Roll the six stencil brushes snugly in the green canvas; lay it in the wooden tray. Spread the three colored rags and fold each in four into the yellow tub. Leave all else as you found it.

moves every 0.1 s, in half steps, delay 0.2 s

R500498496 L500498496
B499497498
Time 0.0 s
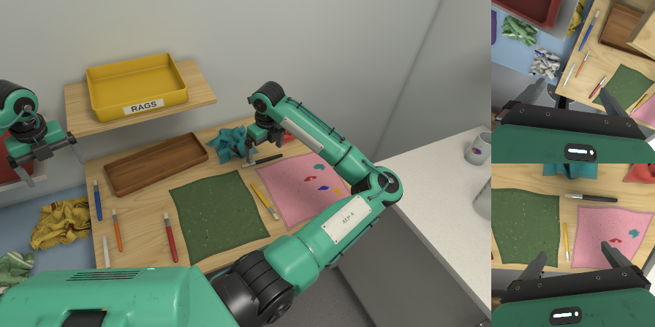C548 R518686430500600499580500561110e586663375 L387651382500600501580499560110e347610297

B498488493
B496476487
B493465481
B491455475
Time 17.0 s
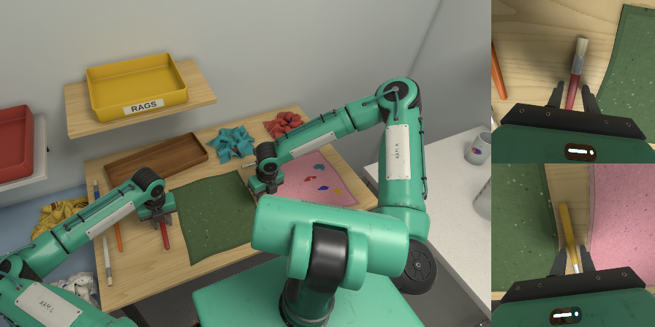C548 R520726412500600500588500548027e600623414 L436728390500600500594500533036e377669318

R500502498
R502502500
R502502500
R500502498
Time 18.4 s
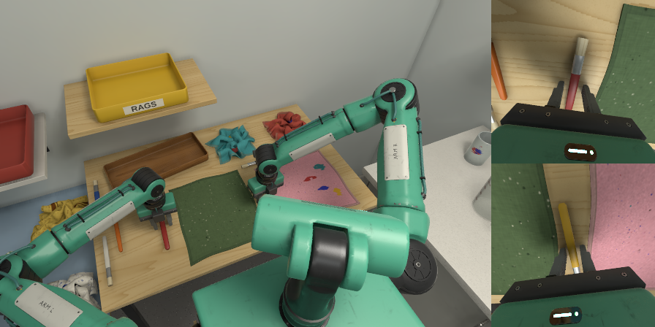C548 R520728412500600500588500548027e599624415 L436728390500600500594500533036e377669318

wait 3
R500496500500500500473 L502496498500500500464
L500494498
R500496498
hold
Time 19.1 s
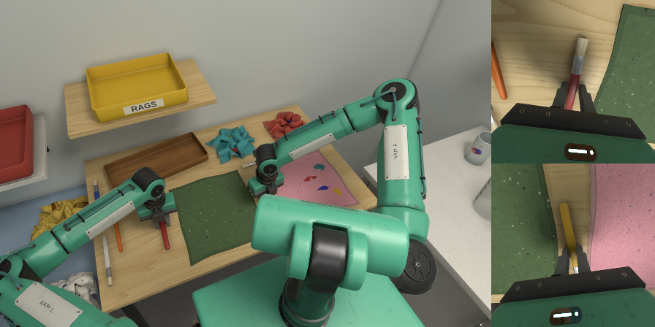C548 R519728413500600500588500548014e599624415 L436727390500600500594500533016e377669318

L502498498
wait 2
R502484498 L506474500500504500500
R502466498 L514450501500510500500
R504450498 L520446503502518502500
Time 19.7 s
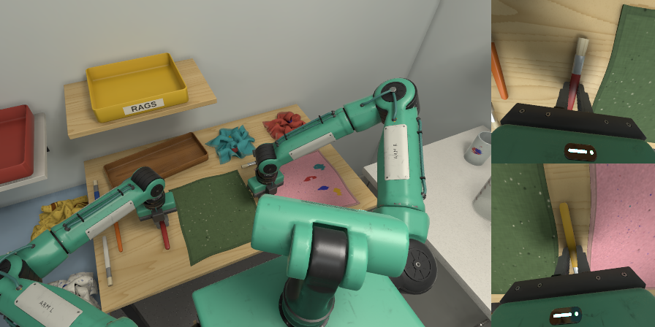C548 R519728412500600500588500548014e599624415 L436727390500600500594500533016e377669318

R508442498e521482489 L526460505502524502500
R508444498 L528478505500528500500
R508450500 L530490505498532500500
R510458500500498500500 L530496503500532500500
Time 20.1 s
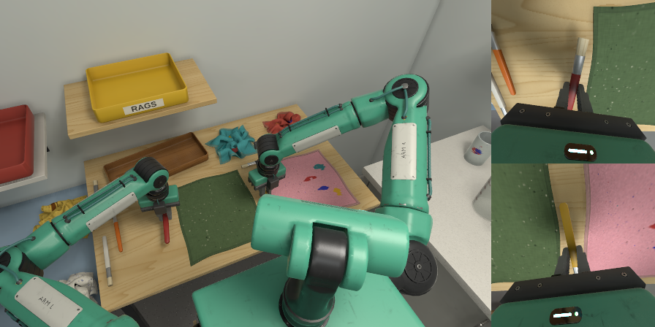C548 R520717412500600500588500548014e602620412 L441717391500600501598500519016e378665321

R514460501500496500500 L530496503500532500500
R518462501500496500500 L532496502500532500500
R522462503500496500500 L532496502500532500500
R528464505500496500500 L534496500500532500500
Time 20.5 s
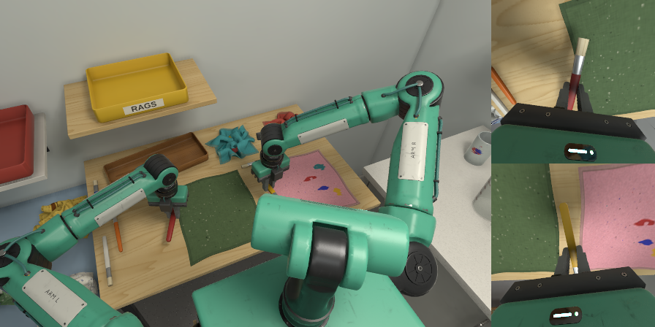C548 R523708413500600500587500550014e607616410 L447716392500600500600500494016e381664326

R532466506500496498500 L534496500500532500500e515496523
R536466506500496498500e539504486 L536498500502532500500e515494523
R540466508500496500500 L536498500502532500500
R545470510500496500500 L536498500500532500500
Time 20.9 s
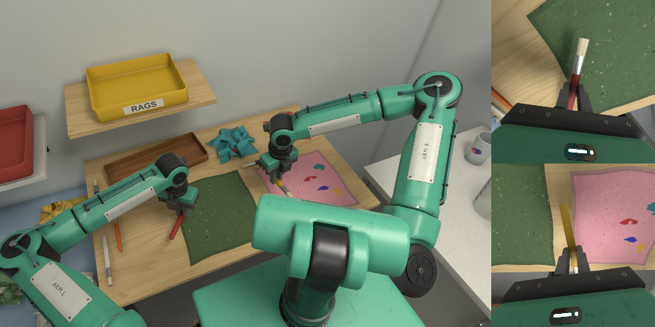C548 R529701414500600500585500552014e615613406 L454716393500600500595500470016e384664331

R547470514 L536496500500532500500
R553472513500496498500 L536498500500532500500
R557472513 L536498500500532500500
R559476515500496500500 L536498500500532500500
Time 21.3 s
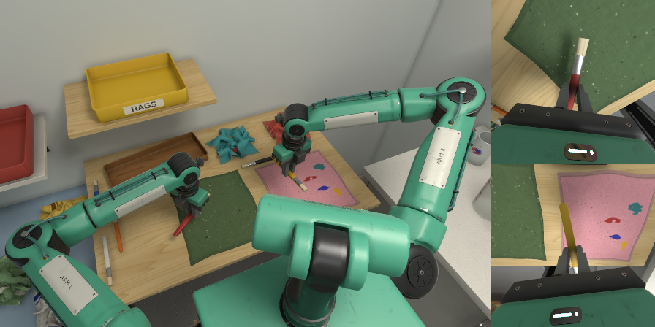C548 R538694417500600500584500555014e625615401 L462716393500600500585501448016e388664336

R563478517e555524473 L536498500500532498500
R567478519502496500500e557530471 L536498500500532498500
R571482519e555530469 L536498500500532500500
R573484518500496498500e551532469 L536504500500532500500
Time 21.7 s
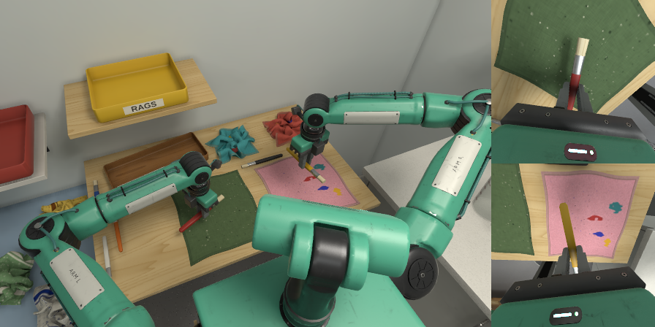C548 R552689421499600500582501557014e638618395 L470716394500600500570500429016e392664341

R575488520 L536512500500530500500
R573490520500496498500 L536520500500530500500
R569492519 L532522500502528500500
R555494513 L524520499502520500500
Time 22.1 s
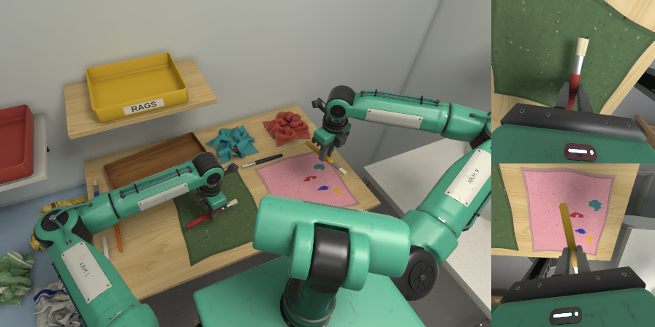C548 R568687426499600500580501559014e651626387 L478718394500600500552500414016e398665346

R538496508502498500500 L518514497500514500500
R518498503 L508506498500508500500
R506498500
R500496498500500498500
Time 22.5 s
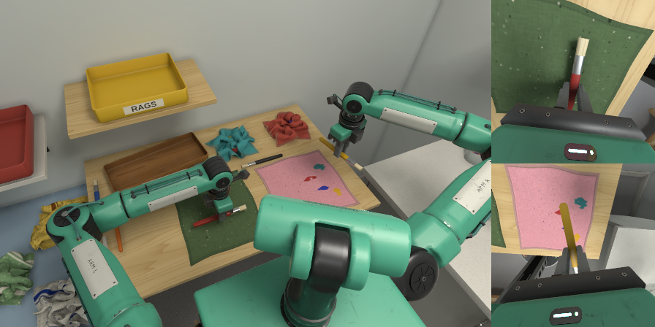C548 R579686429499600500579501561014e658632381 L484722395500600500539500408016e402667350

hold
R498498496
hold
R498498496
R496498496 L498498496
hold
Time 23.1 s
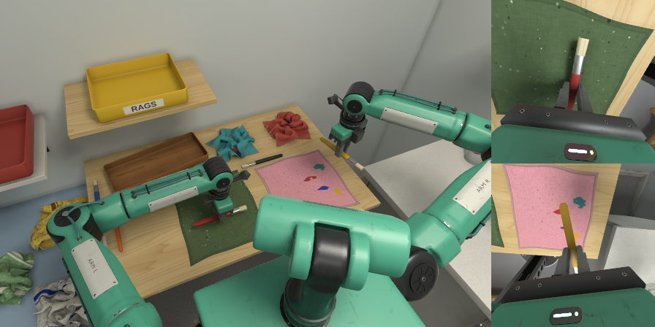C548 R579686429500600500579500561014e659632381 L484722395500600500538500408016e402667350

R498496496
hold
hold
L500504498
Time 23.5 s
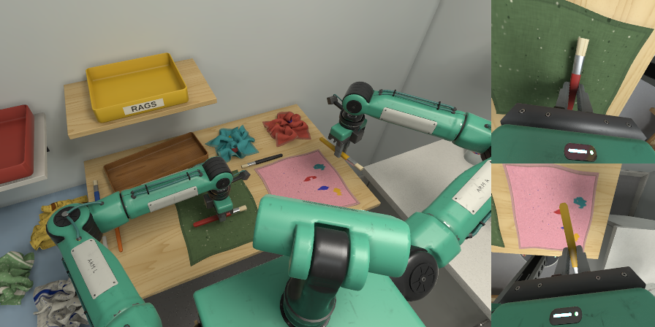C548 R579686429500600500579500561014e658632381 L483722395500600500538500408016e402667350

L498510498
L498512498e500500500
L498512496
L500512496500500498500
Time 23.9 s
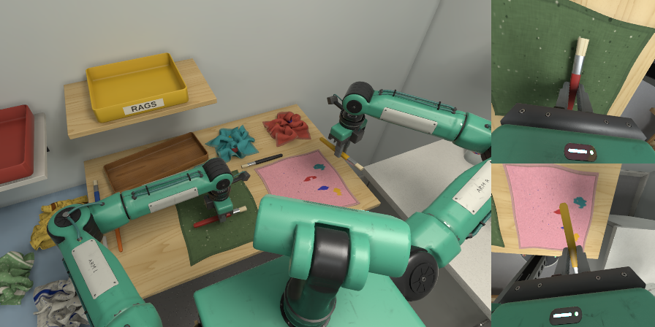C548 R579686429500600500579500561014e658632381 L483724395500600500538500408016e402668350

L500512498
L498506498
hold
hold
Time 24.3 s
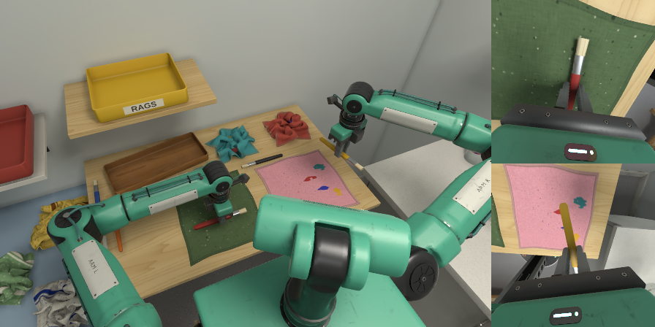C548 R579686429500600500579500561014e658632381 L483726395501600500538500408016e402669349

hold
L500500498500500500512
hold
hold
hold
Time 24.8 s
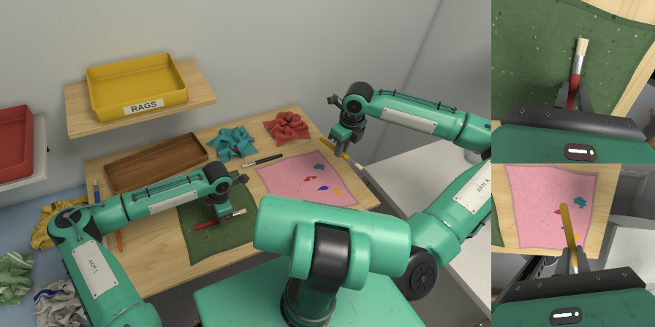C548 R579686429500600500579500561014e658632381 L483727395501600500538500408028e402669349

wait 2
L496470496500500500503
L494446494
L488446493502492502500
L480460491502482500500
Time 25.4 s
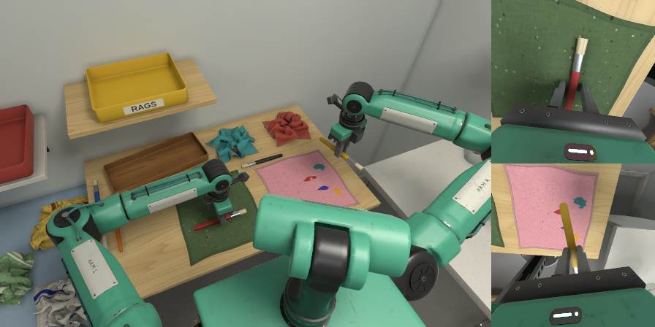C548 R579686429500600500579500561014e658632381 L483723395501600500538500408031e401668349

L469476488502474500500
L459486488504470500500
L451490486504466500500
L445490485504466498500
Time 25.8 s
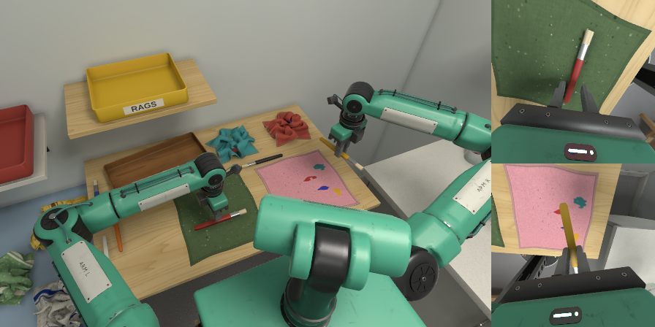C548 R579686429500600500579500561014e658632381 L478716393500600502552501414031e398664346

L437490485504466498500
L429492485504466500500e455492446
L423494484504466500500e457492442
Re498504504 L421494484504466500500e457496438
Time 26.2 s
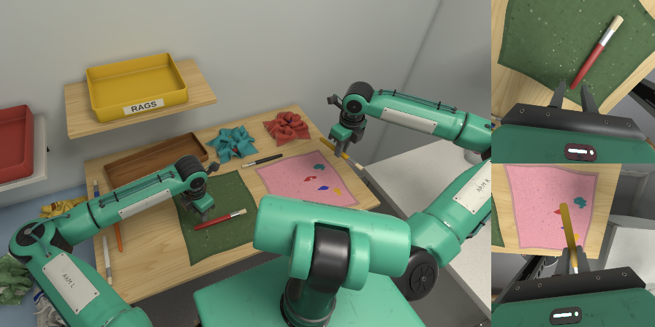C548 R579686429500600500579500561014e658632381 L465714390500600505572503430031e389664337

L417494484504466500500e457498432
L413494486504466500500e463498434
L411494488504466500500
L411496488504466500500
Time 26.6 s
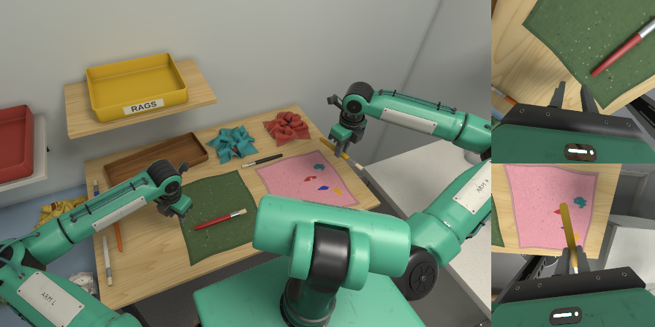C548 R579686429500600500579500561014e659633381 L448713387499600508587505451031e380662323

L414496492504466500500
L414498494504466500500
L416498496504466500500
L420498498504466500500
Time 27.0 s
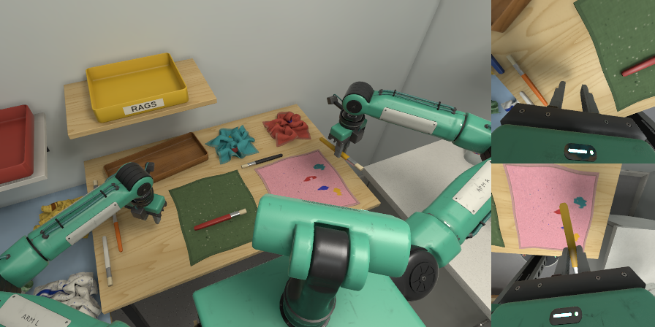C548 R578686429500600500579500561014e659632381 L429712386497599510597505475031e373662309

L424498502506468500500e490494464
L426500506506468500500
L429502516510470500500
L427506528514472499500
